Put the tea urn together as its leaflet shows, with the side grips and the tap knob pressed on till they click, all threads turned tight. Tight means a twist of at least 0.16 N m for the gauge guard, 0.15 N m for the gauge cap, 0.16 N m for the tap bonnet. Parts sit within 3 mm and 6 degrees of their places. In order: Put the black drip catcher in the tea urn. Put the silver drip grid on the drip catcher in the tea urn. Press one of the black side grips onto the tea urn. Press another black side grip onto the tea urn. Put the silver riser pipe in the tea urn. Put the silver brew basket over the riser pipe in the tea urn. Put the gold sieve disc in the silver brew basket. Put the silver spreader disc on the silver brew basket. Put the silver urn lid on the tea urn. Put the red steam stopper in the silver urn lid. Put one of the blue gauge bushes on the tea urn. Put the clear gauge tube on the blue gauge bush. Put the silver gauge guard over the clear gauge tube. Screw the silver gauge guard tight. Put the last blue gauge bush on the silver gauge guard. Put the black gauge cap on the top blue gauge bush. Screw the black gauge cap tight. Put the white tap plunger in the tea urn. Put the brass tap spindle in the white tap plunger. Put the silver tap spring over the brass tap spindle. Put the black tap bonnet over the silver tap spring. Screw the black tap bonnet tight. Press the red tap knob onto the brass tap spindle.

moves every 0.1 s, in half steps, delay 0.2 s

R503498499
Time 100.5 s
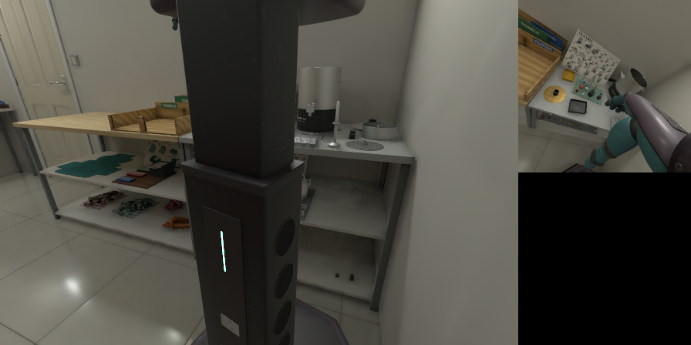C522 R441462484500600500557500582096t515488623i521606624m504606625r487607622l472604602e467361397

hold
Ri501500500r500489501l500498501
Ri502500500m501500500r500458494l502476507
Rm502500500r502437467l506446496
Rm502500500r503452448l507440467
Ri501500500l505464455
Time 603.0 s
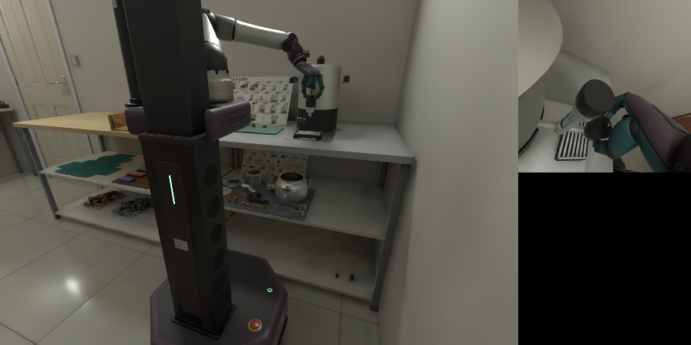C522 R555520521499600501580501440043t514517624i524575625m507576625r490541565l478539558e448453518

R501500498499488497500t500503500i500498500m500498500
R501500498501508498500t501519496i499491498m499492497r500501498l500500498
R500500500500534500500t503533489i498484495m499485494r500500497
R501500498500562500500t504538485i498481494m499482492r500500497l500500497
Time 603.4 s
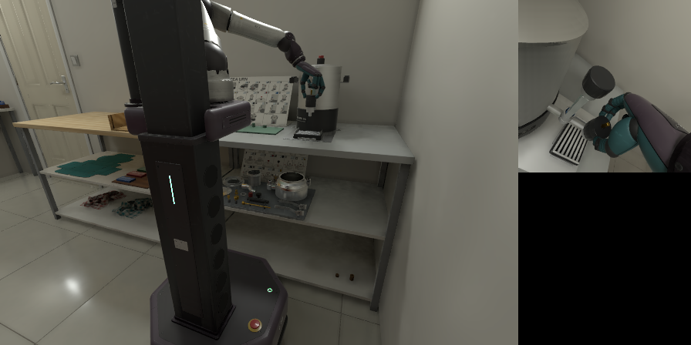C522 R555520520500600500593500463036t515520624i524571626m506572626r490540566l479539560e446443511

R501498498500572500500t505535487i498482495m500483494r500500497
R501498496500570500500i497481495m500482494r500500497l501500498
R501498496500564500500t506532489i497482495m500483494r500500497l501501498
R503498497500560500500t505528491i497485496m500486495r500500497l501501498
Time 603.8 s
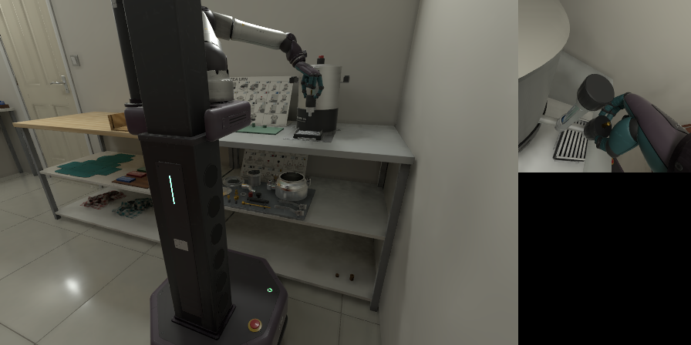C522 R555520521500600500577500436032t513524624i525571625m506571625r490540562l479540557e446451516

R503500497500558500500t505523493i498487497m500488496r500500497l500500498e543542523
R503500497500556500500t504519495i498490497m500491497l500500498
R501500496500556500500t504517496i498491498m500492498r500501498l500500498
R501498496502554501500t504516496l500501498
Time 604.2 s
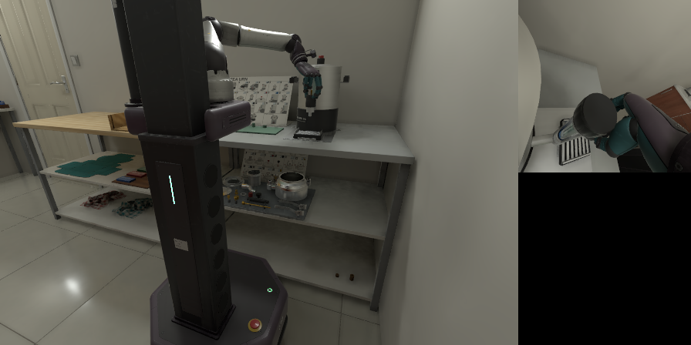C522 R555520520500600500552500414033t514523624i524570625m506571625r491540559l479540554e452459521

R501498496501542503500t505519496i498490498m499491497r499501499
Rt506522494i498488497m499489496r499501499
Rt507525493m499488496l500501499
R499498497500504500500t508525493r500501499
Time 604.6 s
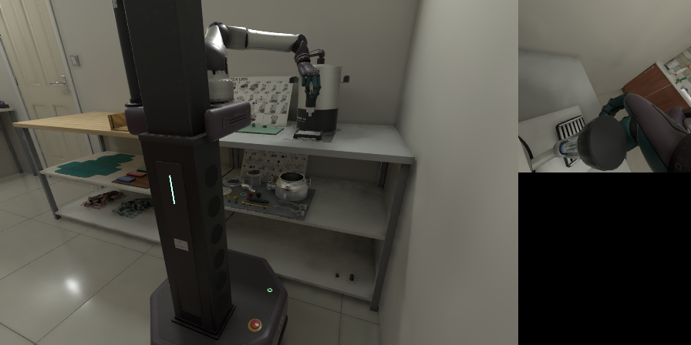C522 R555520521500600500527500404033t512522624i524570625m506571625r490541557l479541552e459463523

Rr500502499
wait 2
Rt509524494m500489497
Rt508521495i498490498m500491497
R501498498500498500500t503509499i499496499m500496499
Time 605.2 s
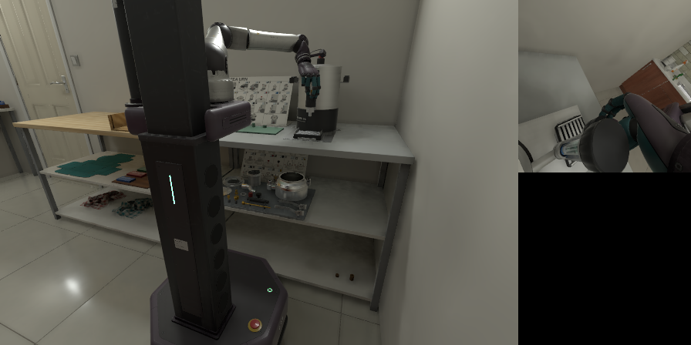C522 R555520521500600500525500403033t512522624i524570625m506570625r490543556l478542551e460463523

R501500498500496500500t499500500i500501500m500501500
R501500498500494500500t500498500i500503500m500503500
R501500498500494500500t500496500i500505500m500505500
R501500498500470500500e473494497
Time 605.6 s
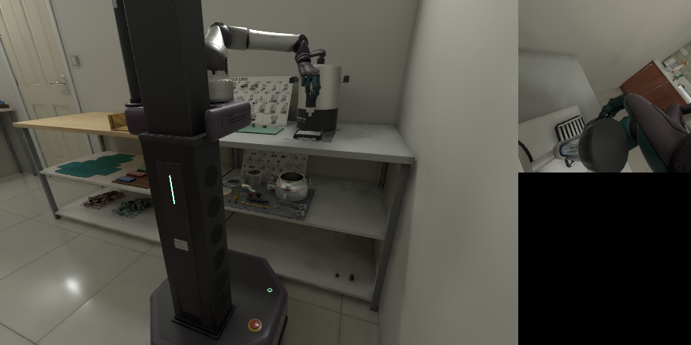C522 R555520520500600500526500403035t512521624i524571625m506571625r490543556l478542551e460463523

R501498498500438500500r500499501l500500501
R499498497500410500500t502499500r500498504l500498504
R499498497500396500500r500499503l500499503
R499498496500390500500t502500500r500499506l501498505e439418449
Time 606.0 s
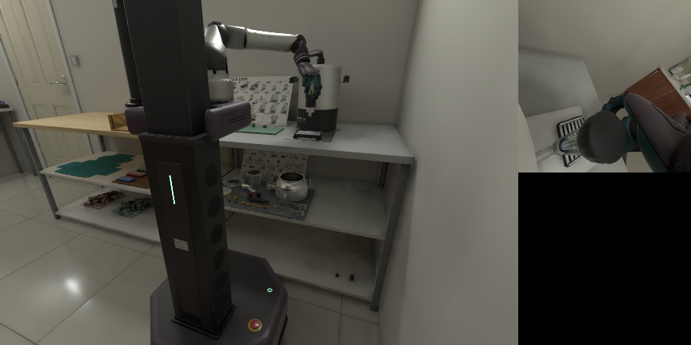C522 R555520521500600500540500408043t512517624i524576625m506576625r490543556l478542551e456461523

R501498496501392498500t502504500i500496500m501496500r500499507l501498506
R501498496501418498500t501505500i500495500m501495500l501499505
Rt501505500i500495500m500495500
R501500498501486498500i499499500m500498500
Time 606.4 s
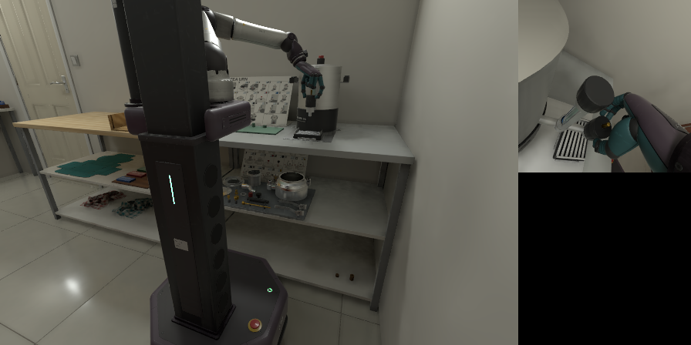C522 R555520520499600500584501446042t514518624i524575625m506575625r490541563l479539557e446449515

R500500500501508498500t501518496i499491498m500492497r500500498l500500498
R500500500501536498500t502533489i498484496m499485494r500500497
R501500498500562500500t504539485i498481494m499482492r500500497l501500497
R501500498500572500500t505536486m499482493r500500497
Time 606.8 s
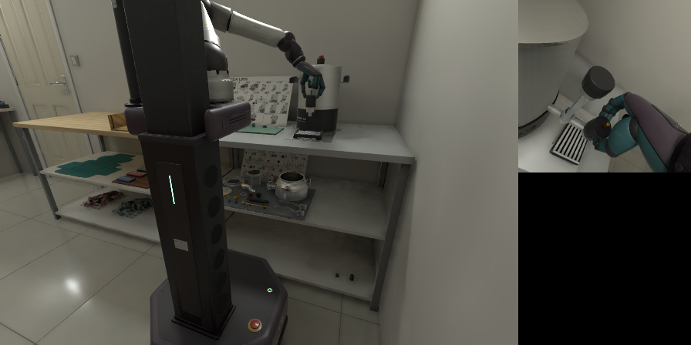C522 R555520520500600500593500462035t515521624i524571625m506571625r490541565l479539559e445444512

R501498496500570500500t508535487i497481494m500481493r500500497l501501497
R499498496500564500500t511532489i497483495m500483494r500500497
R500498494499560502500t512527492i497486497m500485496r500500497l500500498
R499498496499558502500t513523494i498489497m499488496r500501497l500500498
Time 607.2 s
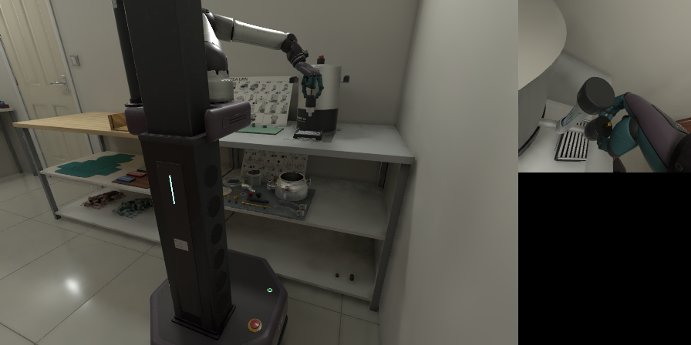C522 R555520521500600500574500433031t508524623i525570625m506571625r490540561l479539556e447454518

R499500496499556502500t513519496i498491498m499490497l500500498e548538521
R501500496500558500500t515514497i497493498m499492497r500501498l500501498
R501500498500556500500t514511498i497494499m500494498
R503500499500544500500t515511499r499501499l500501499
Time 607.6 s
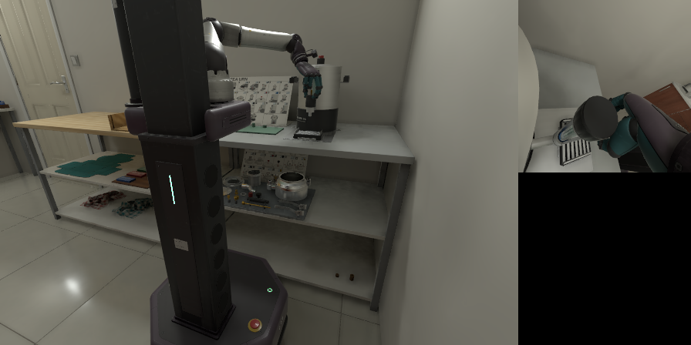C522 R555520520500600500549500413032t507523624i526570625m506571625r490541558l479540553e453460522

Rt516514498i498491498m500493498l500501499
Rt518520495i498487497m499492498r500501499
R508498501t518518496m499493498r500501499
Ri498488497m500495498
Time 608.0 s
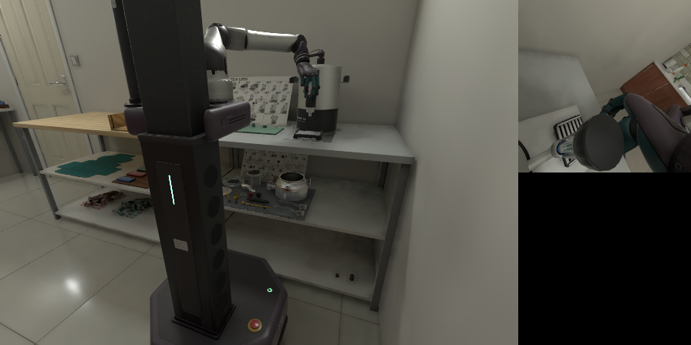C522 R554520520500600499526499403031t507524623i524571625m506568624r490542557l478541551e459464524

Rt517516497i498489497m500497499
Rt516514497
hold
Rt510508499i499494499m500498500
Rt502502500i500499500m500499500
Rt500498500i500502500m500502500
Rt502496500i500504500m500504500
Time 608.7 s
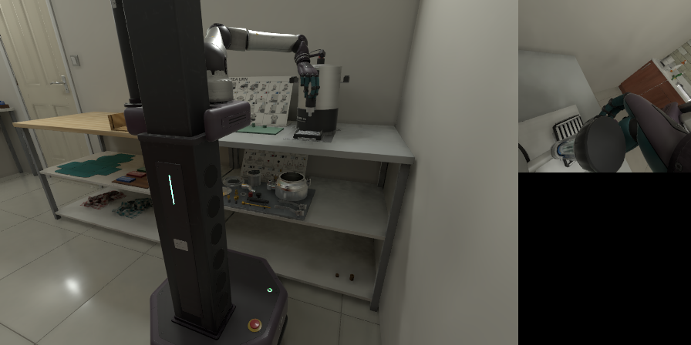C522 R554520520500600499524500403030t506524623i524571625m505567624r490543556l478542551e460464524

Rt504492501i500508500m500509500r500499501l500499501
Rt508492501m501510500r500499502
Rt507495501i500503500m501508500r500498506l501498505
Rm501503500r500499504l501499504
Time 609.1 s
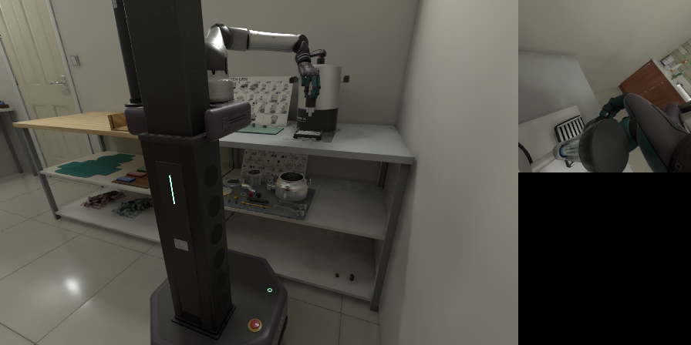C522 R555520520500600500524500403040t507519623i524576625m505573625r490542556l478541551e460464524

R501494498t503500500l501498504
R501482498t502501500m500499500r500500502l500500504
R501470498
R501464498r500500502l500500502
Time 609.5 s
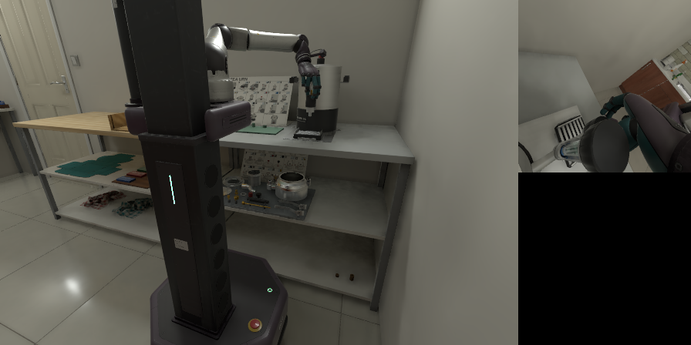C522 R555520520500600500524500403050t514514624i524579625m506580625r490541561l479539556e460464524

R501466498r500500502
Rr500500502
Rr500500502
hold
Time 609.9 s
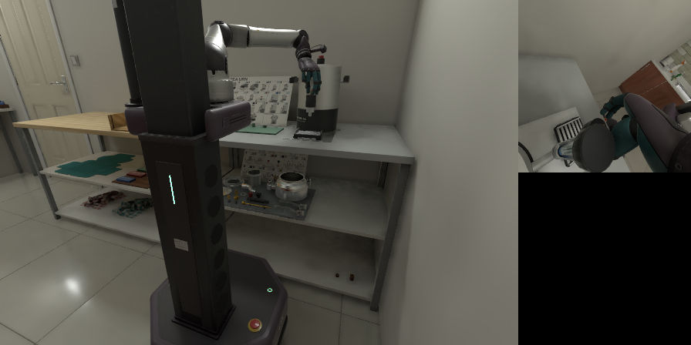C522 R555515521500600500524500403049t515515624i524579625m506579625r490541564l478539559e460461523

hold
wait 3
R499482497500494500500t500501500i500499500
R496468501500486500500t501510499i500495499m500496499r500500499
R477460511502476501500t500503500i500497500m500497500r500500501
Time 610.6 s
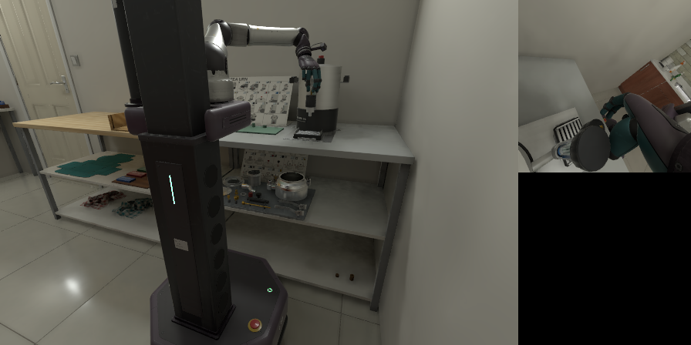C522 R555514521500600500524500403049t515515624i524579625m506579625r490541565l478539559e461461523

R455462527502466501500t501510499i500495500m500495500r500500499e435478486
R430472541500460500500t500497500i500501500m500499501r500500501
R415482555500454500500i500501500
R405490560500454500500
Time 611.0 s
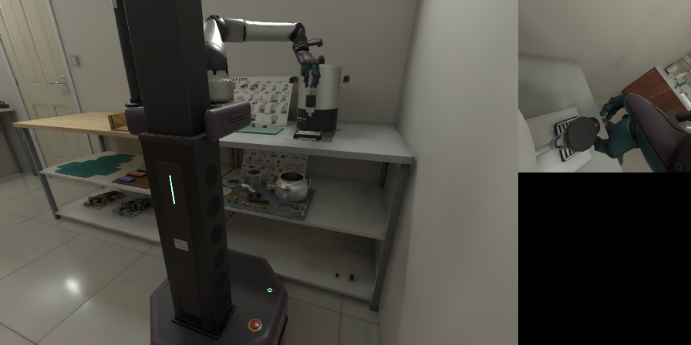C522 R552509522500600500535500406039t515521624i524574625m506575625r490541565l478539559e455457521

R400494562500452500500m500501500
R399496564500452500500
R397498566500452500500
R397500566500452500500e414494455
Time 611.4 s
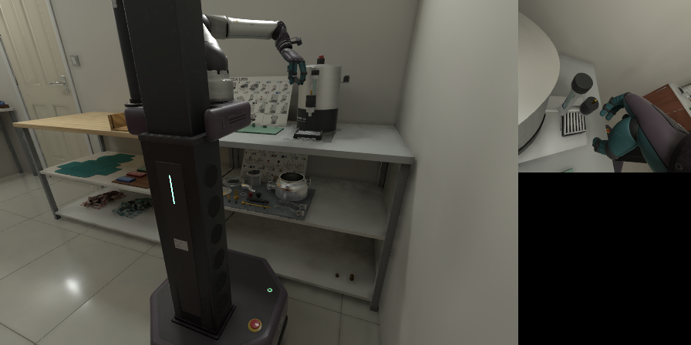C522 R538506532500600500558500419043t515518624i524575625m506575625r490541566l478539559e439454516

R397502566500452500500e418498455
R400508562500452500500
R402516561500452500500
R407526559500452500500
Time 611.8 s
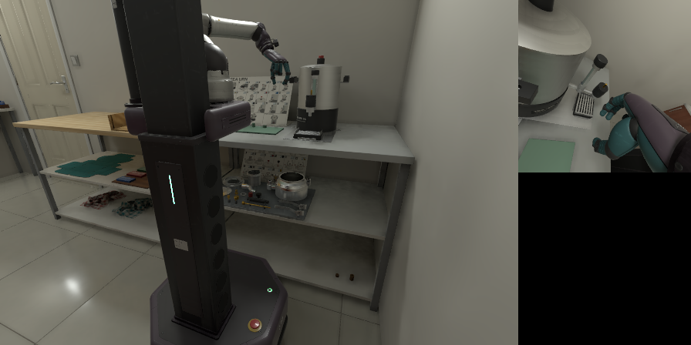C522 R520506543500600500578500438043t515518624i524575625m506576625r490541566l478539559e424452508

R413534556500452500500
R416546551500452500500
R422556549502452501500
R427568546502452501500
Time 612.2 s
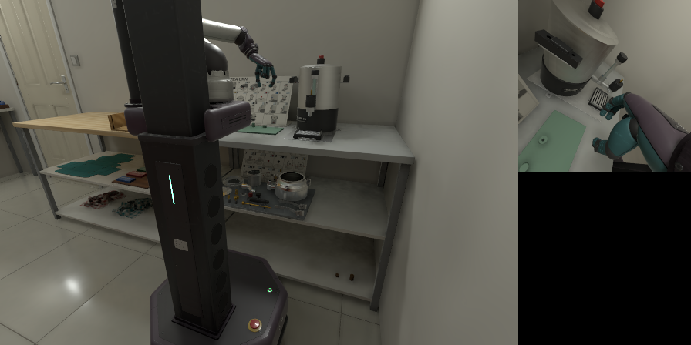C522 R505510553500600499592499461043t515518624i524575625m506576625r490541566l478539559e413452501

R430576543502452501500e465520479
R435586541500454500500
R437592540500454500500
R441598536500452500500
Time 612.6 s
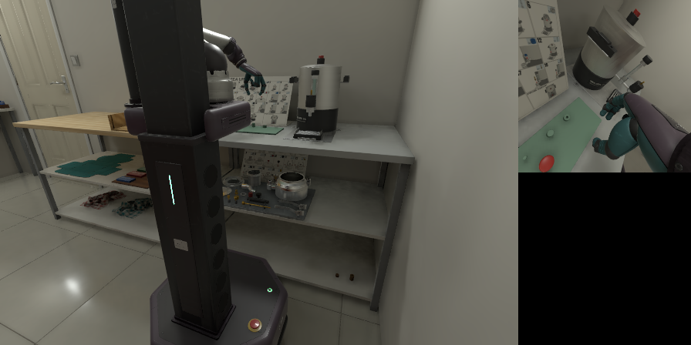C522 R492521561500600500599500487043t515518624i524575625m506576625r490541566l478539559e407453496

R441600535502452501500
R445596531502456501500
R452590528502462501500
R468574519502472501500
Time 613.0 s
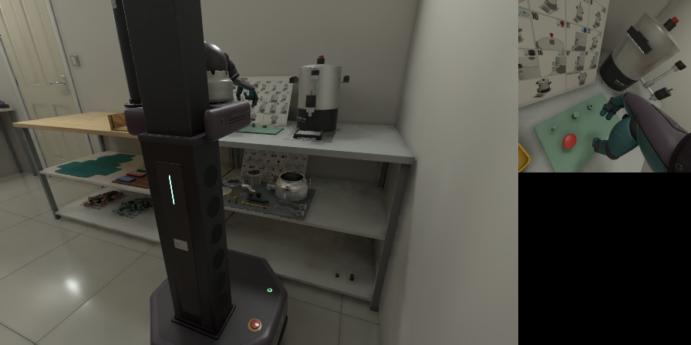C522 R482536568500600499599500514043t515518624i524575625m506576625r490541566l478539559e403457495

R482556509
R493532502
R498514499
hold
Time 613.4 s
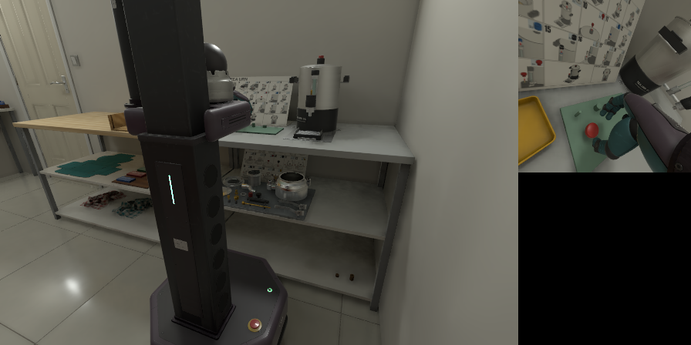C522 R476550572500600500595500532043t515518624i524575625m506576625r490541566l478539559e402461496

R501500498500500500500
hold
hold
hold
R501512498
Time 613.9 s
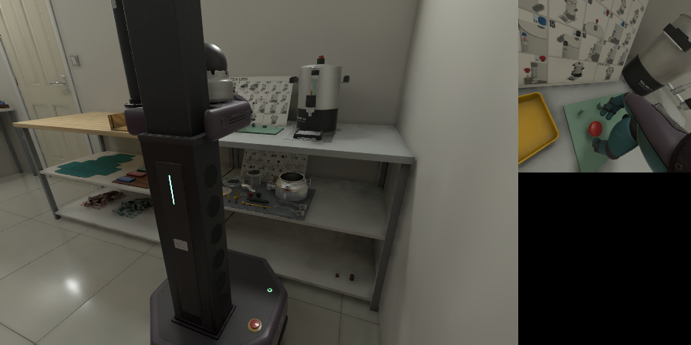C522 R475552572500600500595500532043t515518624i524575625m506576625r490541566l478539559e402462496

R501526498t500505500i500495500m500495500
R501534498
R501530498i500495500m500495500
R501520498t500503500i500495500m500495500
Ri500495500m500495500
